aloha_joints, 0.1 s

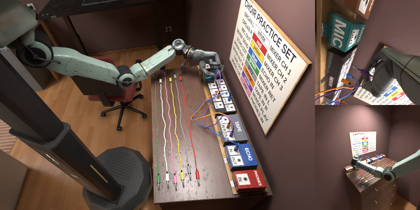R joints 42 39 65 -73 -68 -11, 442 -650 133, -78 -58 -23, 59 -81 2, 0, tips 23 43 128, 24 68 131, 8 54 76, -13 52 67. Torso joints 682. Base. Camera -319 -712 797, 57 32 -76, 36 -92 -12
[0.735, 0.687, 1.130, -1.270, -1.183, -0.190, 0.00, 0.023, 0.043, 0.128, 0.024, 0.068, 0.131, 0.008, 0.054, 0.076, -0.013, 0.052, 0.067, 0.682, 0.000, 0.000, 0.000]

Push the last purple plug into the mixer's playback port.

[0.735, 0.687, 1.110, -1.276, -1.179, -0.176, 0.00, 0.024, 0.053, 0.123, 0.026, 0.060, 0.126, 0.008, 0.054, 0.076, -0.013, 0.051, 0.067, 0.682, 0.000, 0.000, 0.000]
